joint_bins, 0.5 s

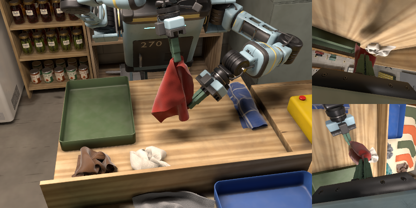R joints 156 16 -96 81 110 -85 145, 546 -26 325, 31 13 -94, 93 16 33, 3. L joints 102 43 -72 112 88 -46 -8, 525 33 121, 25 -78 -57, 95 31 -1, 2. Torso joints 369. Base. Camera 1396 -199 832, -78 10 -62, 14 99 -1

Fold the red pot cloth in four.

124 133 131 129 132 130 126 8 134 136 137 121 157 110 100 0 128 128 128 128
